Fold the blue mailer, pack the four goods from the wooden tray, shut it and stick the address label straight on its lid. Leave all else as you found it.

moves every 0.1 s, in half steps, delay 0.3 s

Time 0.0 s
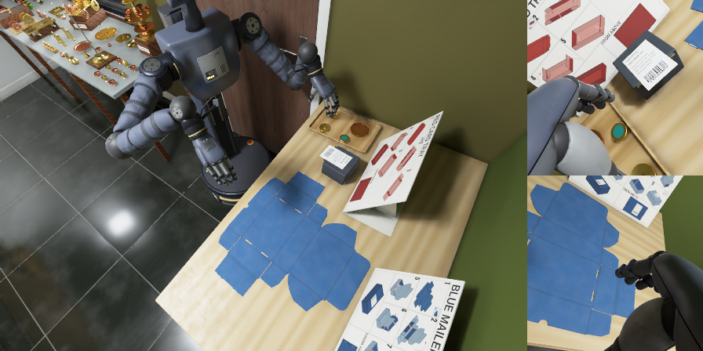C557 R451671366500600500562500421096t515488623i521606624m504606625r487607622l472604602e364659386 L543694454500600500438500579096t515512623i521394624m504394625r487393622l472396602e522710520

hold
Lm500502500
Li498500500m500519499r500511501l500502501
Li496500500m500544485r500542494l502524507
Li495500500m502555462r502563467l506554496
Lm502541456r503551448l507561468
Li498500500m502517469r502523457l505539455
Ll501510465
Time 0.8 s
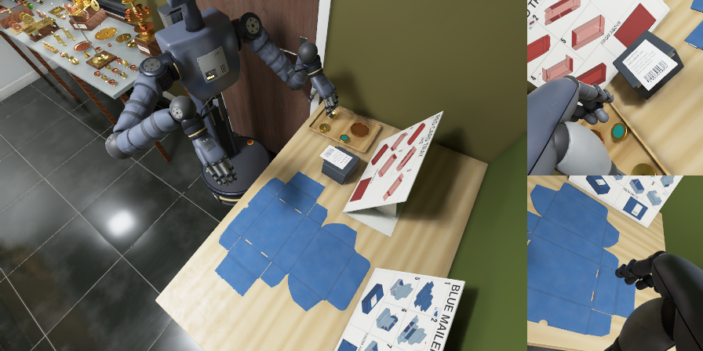C557 R451671366500600500562500421096t515488623i521606624m504606625r487607622l472604602e364659386 L543694454500600500438500579086t515512623i518395624m504428617r487423620l473411608e522710520

Lm500501494l500499484
Lm500500496r500500498
Lm500500497r500499496l501500497
R503502503503500497500 Lr500500498
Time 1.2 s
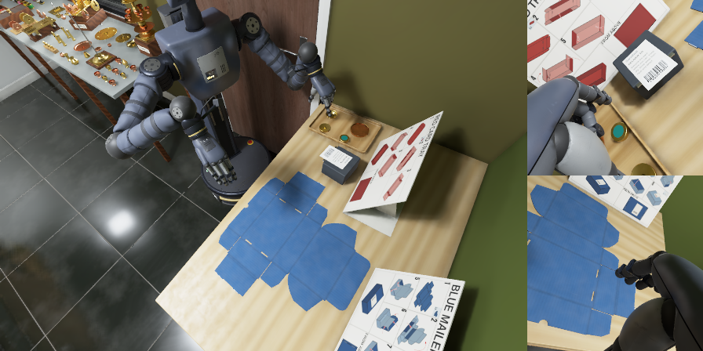C557 R451671366500600500562500421096t515488623i521606624m504606625r487607622l472604602e364659386 L543694454500600500438500579072t515512623i515395624m506456578r490460571l478461564e522710520

R508504509508502494500 Lr500500498
R513508516513504487500 Lr500500498
R519510521517504483500e490506502
R524512528524506481500e490502502
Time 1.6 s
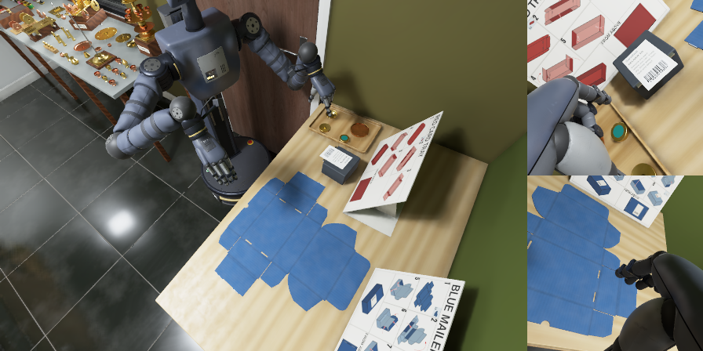C557 R452671367502600502562500421096t515488623i521606624m504606625r487607622l472604602e364659386 L543694454500600500438500579072t515512623i515394624m506456575r490460568l479461560e522710520

R527510533530508476500e489506504
R531508538537512471500e488514505
R532506542544514469500e486520507
R534502547551516467500e484516507
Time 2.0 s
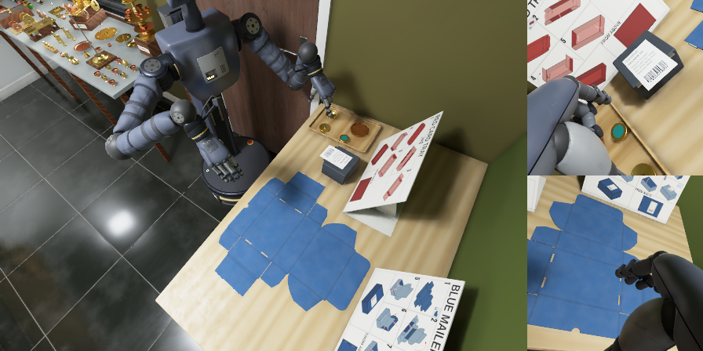C557 R457673373515597517559505419096t515488623i521606624m504606625r487607622l472604602e362660386 L543694453500600500438500579072t515512623i515394624m506456575r490460566l479461560e523710519

R534494549558520465500e482516509
R533486551568522465500e482516509
R532476550575526466500e478520511
R527468543584528468500e478518511
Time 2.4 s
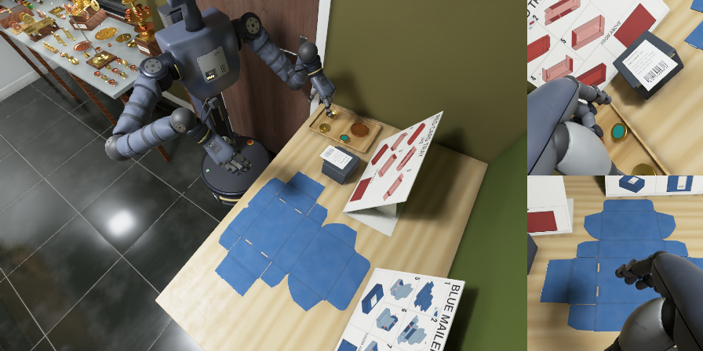C557 R465673384540580545552520417096t515488623i521606624m504606625r487607622l472604602e359663388 L543694453500600500438500579072t515512623i515394624m506456575r490460566l479461560e522710520

R522460534592530467500e476518514
R517454520600532471500e476518514
R512448505608534473500e476516514
R506446489615534474500e474516515
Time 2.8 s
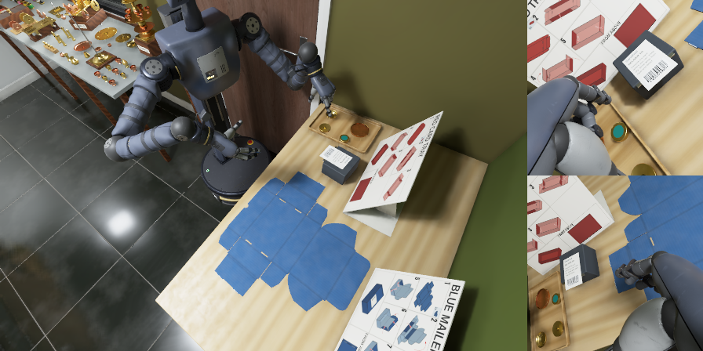C557 R473666395567531568546555430096t515488623i521606624m504606625r487607622l472604602e355667390 L543694453500600500438500579072t515512623i515394624m506456575r490460566l479461560e522710520

R502448476621532473500e476518516
R496454458628530474500e479518516
R492462444634528473500e483520514
R488474436634526471500e488522514
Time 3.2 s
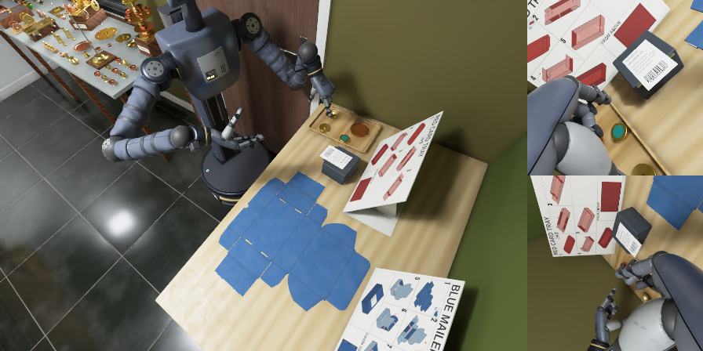C557 R476651394582464545549585479096t515488623i521606624m504606625r487607622l472604602e350671393 L543694453500600500438500579072t515512623i515394624m506456575r490460566l479461560e522710519

R488490433633524468500e495526512
R487504434627522466500
R489520444620520465500
R490536453615520468500
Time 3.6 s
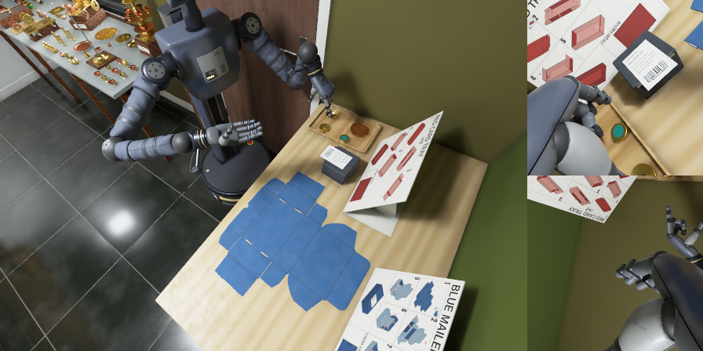C557 R473643378573437472568558545096t515488623i521606624m504606625r487607622l472604602e346675396 L543694453500600500438500579072t515512623i515394624m506456575r490460566l479461560e522710520

R491550467610520471500
R494562479601520475500
R497572495596520478500
R498582506592520483500
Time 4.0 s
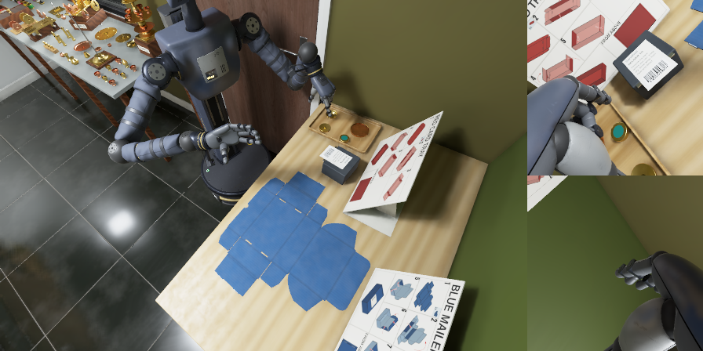C557 R470650364552474418582488556096t515488623i521606624m504606625r487607622l472604602e347681398 L543694453500600500438500579072t515512623i515394624m506456575r490460566l479461560e522710519

R496586520588518488500
R496586533583518494500
R494586545577518499500
R492582553571516502500
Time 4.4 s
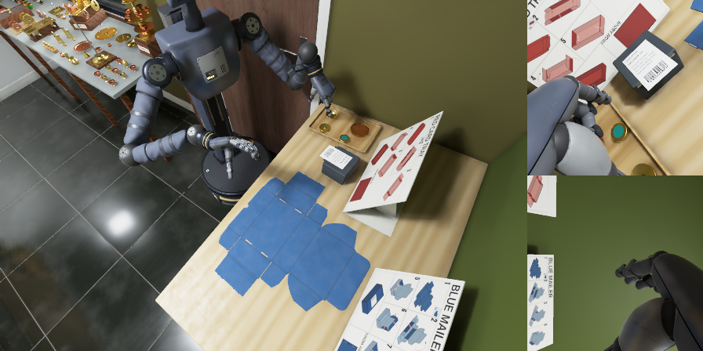C557 R469669364539532413583447518096t515488623i521606624m504606625r487607622l472604602e353689400 L543694453500600500438500579072t515512623i515394624m506456575r490460566l479461560e522710519

R488576558566514505500
R487566559559514507500
R486558561552512509500
R484550560546510510500
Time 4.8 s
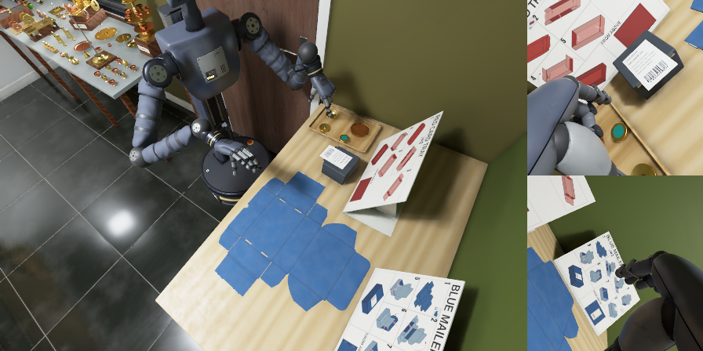C557 R467689375530574440582447476096t515488623i521606624m504606625r487607622l472604602e358696403 L543694453500600500438500579072t515512623i515394624m506456575r490460566l479461560e522710519

R484542554541510510500
R483534548532508511500
R485526543527506512500
R487520534522504508500
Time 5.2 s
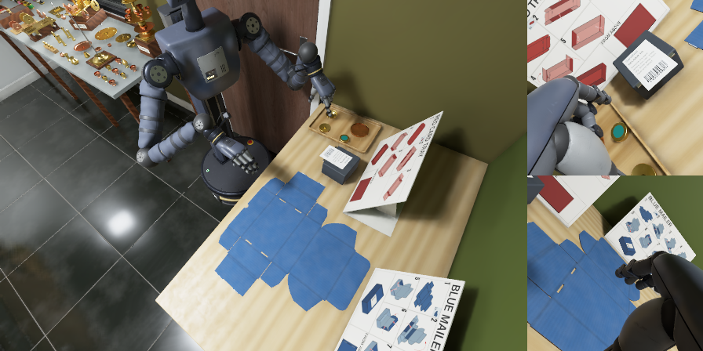C557 R463703389520593471581467452096t515488623i521606624m504606625r487607622l472604602e362702406 L543694453500600500438500579072t515512623i515394624m506456575r490460566l479461560e522710519

R491514526516504506500
R493510518509502505500
R495504509505500504500
hold
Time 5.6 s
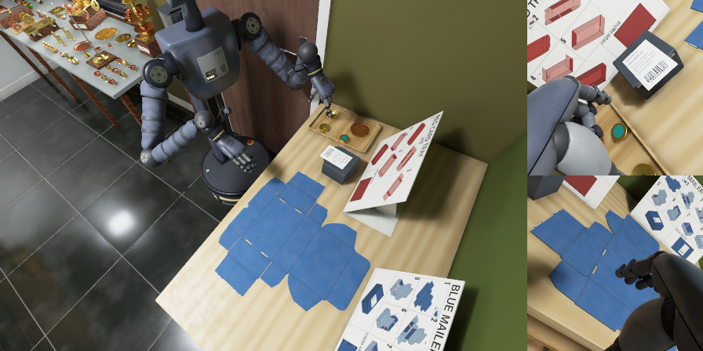C557 R460708399513598489580483443096t515488623i521606624m504606625r487607622l472604602e364704407 L543694453500600500438500579072t515512623i515394624m506456575r490460566l479461560e522710519

hold
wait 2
Ri498500500m500487500r500495501
Ri496500500m500461491r500472499l501485506
Ri495500500m501444468r501440477l505454502
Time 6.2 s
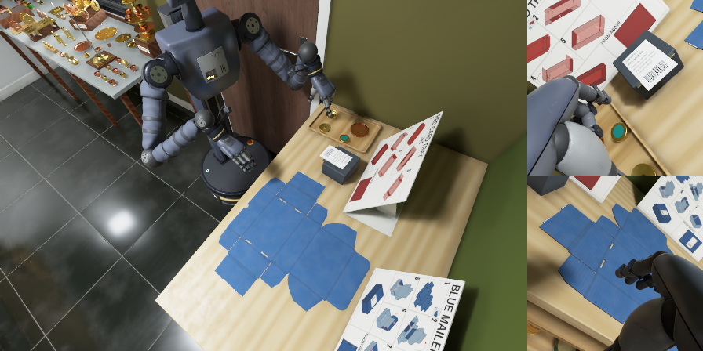C557 R459709400511599492580486442096t515488623i521606624m504606625r487607622l472604602e365705408 L543694453500600500438500579072t515512623i515394624m506456575r490460566l479461560e522710519

Rm502454454r502442452l507437477
Ri498500500m502478460r505467448l506453454
Rr503493469l504482458
Rr500499492
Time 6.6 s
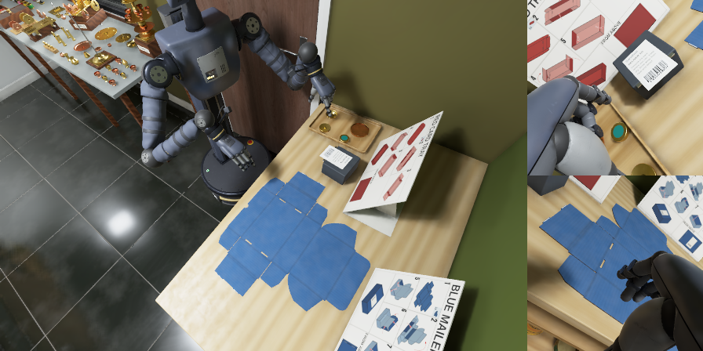C557 R459709400511599492580486442083t515488623i517606624m504566614r485573619l473585609e365705408 L543694453500600500438500579072t515512623i515394624m506456575r490460566l479461560e522710519

Rr500500498l501500496
Rr499500497l501501497 B500500499
Rl500501498 B500500493
Rl500500499 B500500483
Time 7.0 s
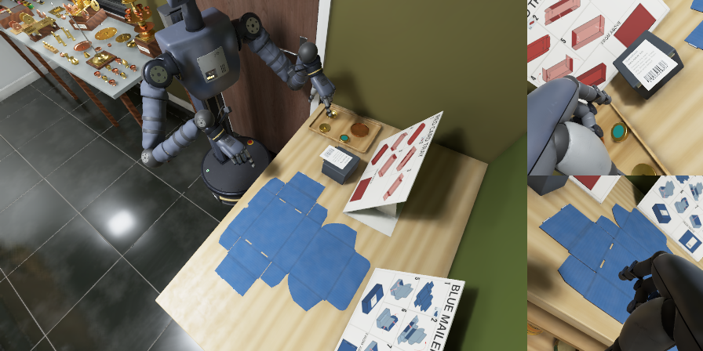C557 R459709400511599492580486442072t515488623i515605624m506544575r491540569l478538562e365705408 L543694453500600500438500579072t515512623i515394624m506456575r490460566l479461560e522710519

R500500500l500500499 B500500473
R498500499 B500500464
L497500497 B500500455
B500500447
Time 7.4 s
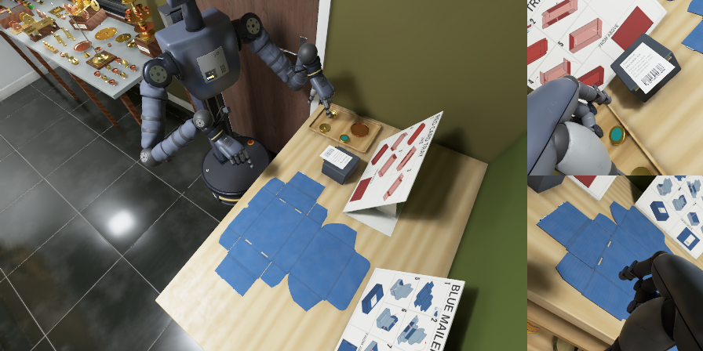C557 R457709400511599491579486441072t515488623i515606624m506544575r490540566l479539560e362705409 L542694451500600500440500580072t515512623i515394624m506456575r490460566l479461560e522710517

R497500500 B500500441
Rl500500501 B500500435
B500500429
L498498499 B500500425
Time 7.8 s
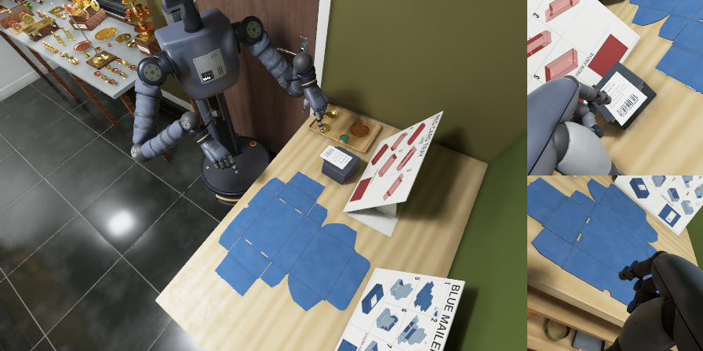C557 R441709395509599490571486431072t515488623i515606624m506544575r490540566l479539559e349705416 L532694434500600500451500587072t515512623i515394624m506456575r490460566l479461560e522710503

R498500499500502500500 B500500422
B500500420
B500500419
B500500420
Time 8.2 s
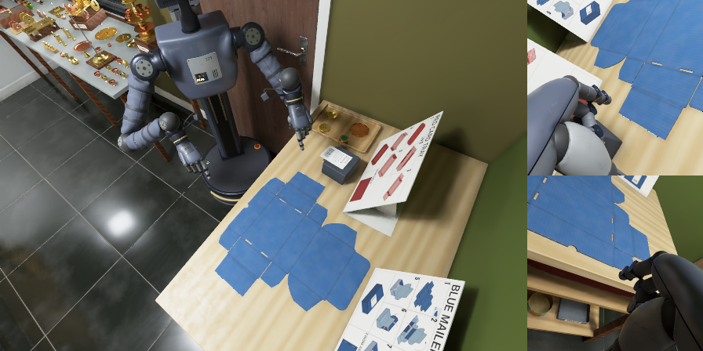C557 R415709392507599488555486417072t515488623i515606624m506544575r490540566l478539560e330705432 L512694411500600500471500596072t515512623i515394624m506456575r490460566l479461560e517710480

B500500421
B500500424
B500500429
R502500501 L502500501 B500500434
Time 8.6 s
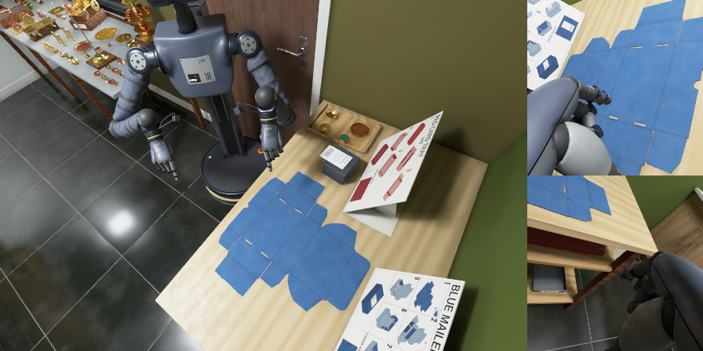C557 R385709395504599487532486406072t515488623i515606624m506544575r490540566l478539560e312705455 L484694390500600500495500600072t515512623i515394624m506456575r490460566l479461560e505710456

B500500440
B500500447
B500500456
B500500464
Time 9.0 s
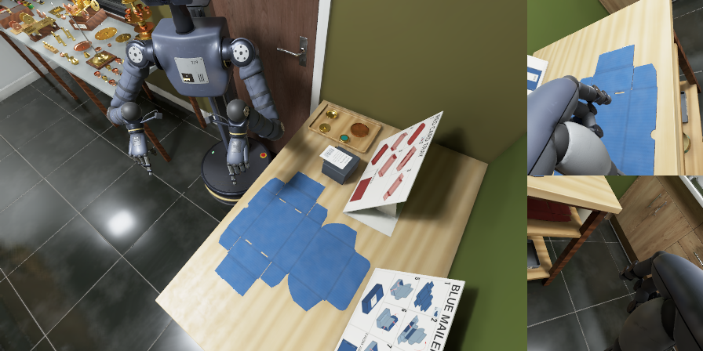C557 R360709404501599486511486402072t515488623i515606624m506544575r490540566l478539560e302705479 L455694378500600500517500599072t515512623i515394624m506456575r490460566l479461560e491710438

L503500500 B500500473
R503498500 B500500482
R504498498500498500500 L504500501
B503500499
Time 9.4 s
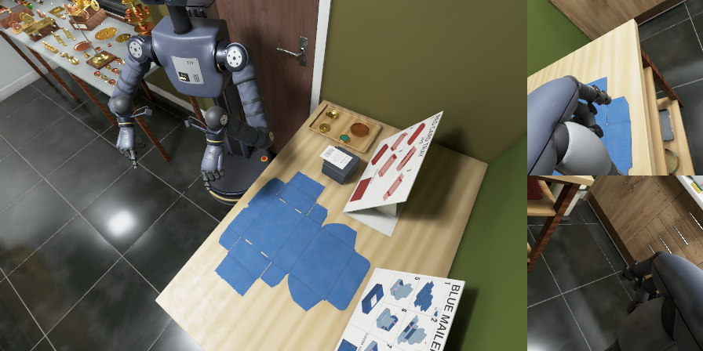C557 R345709413499599486497486401072t515488623i515606624m506544575r490540566l478539560e298705495 L436694374500600500530500595072t515512623i515394624m506456575r490460566l479461560e479710428

B511500501
B520500501
R497504495 B529500501
B537500501
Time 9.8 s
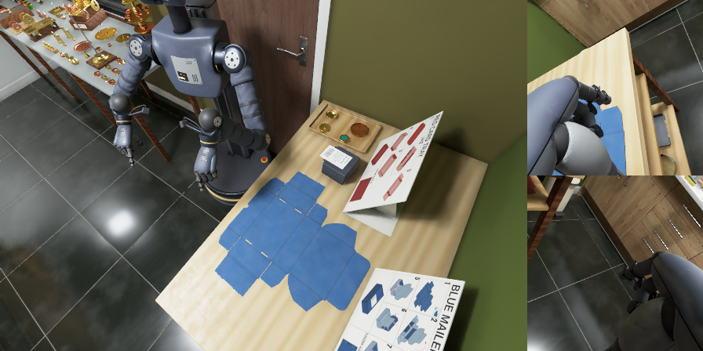C557 R342709415499599486494486401072t515488623i515606624m506544575r490540566l478539560e298705498 L432694373500600500534500594072t515512623i515394624m506456575r490460566l479461560e476710425

B545500501
B552500501
B557500501
B562500501
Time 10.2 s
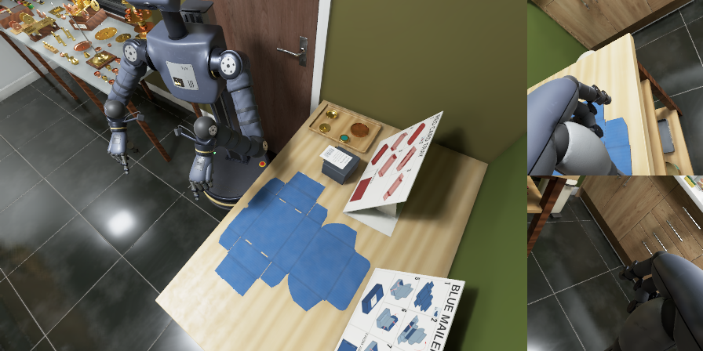C557 R338709404499599486495486401072t515488623i515606624m506544575r490540566l478539560e294705487 L428694362500600500533500594072t515512623i515394624m506456575r490460566l479461560e473710414

B565500501
B568500501
B569500502
B569500502
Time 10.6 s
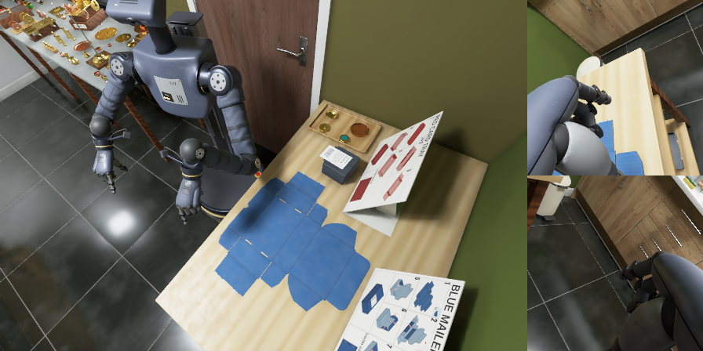C557 R330709380499599486495486401072t515488623i515606624m506544575r490540566l478539560e286705464 L420694339500600500533500594072t515512623i515394624m506456575r490460566l479461560e465710391

B567500502
B565500501
B561500501
B556500501
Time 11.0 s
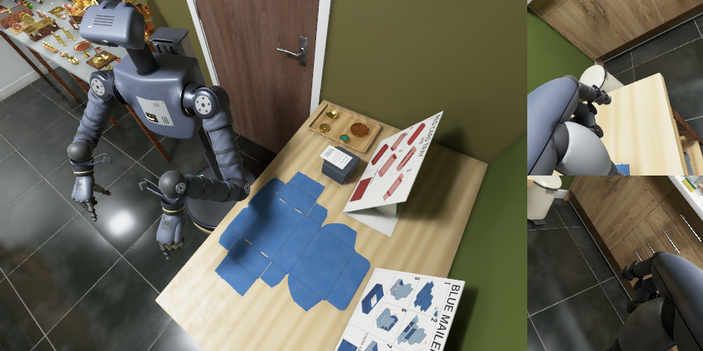C557 R321709351499599486495486401072t515488623i515606624m506544575r490540566l478539560e276705435 L411694310500600500533500595072t515512623i515394624m506456575r490460566l479461560e455710363

B550500501
B544500501
B537500501
B528500501
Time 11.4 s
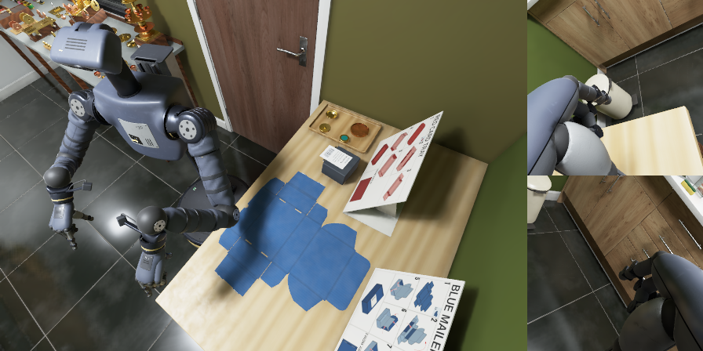C557 R312710325499599486496486401072t515488623i515606624m506544575r490540566l478539560e267705409 L403694284500600500532500595072t515512623i515394624m506456575r490460566l479461560e447710338

B519500500
B510500500
B503500502
B499500507
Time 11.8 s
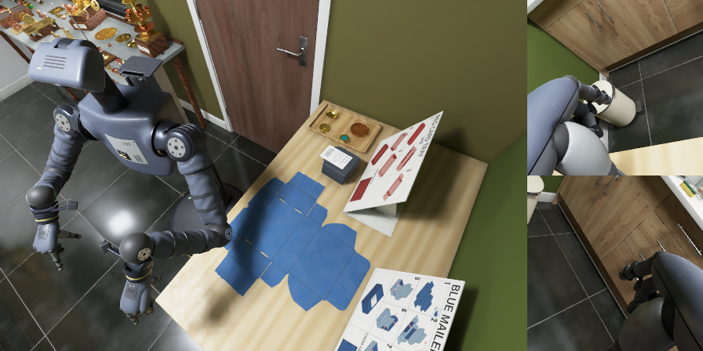C557 R307710309499599487496487401072t515488623i515606624m506544575r490540566l478539560e262705393 L398694268500600500532500595072t515512623i515394624m506456575r490460566l479461560e442710322

B499500515
B500500524
B500500532
R501500498 B500500540
